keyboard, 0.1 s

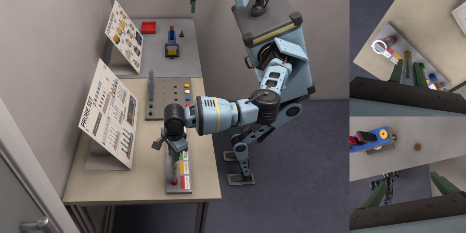R 109 717 1680, 0 100 0, -2 0 100, 110. L -4 854 646, -1 100 0, -53 -1 85, 24. Base. Camera 935, 0 70 71, 100 0 0

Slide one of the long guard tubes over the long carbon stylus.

L> f1 x24
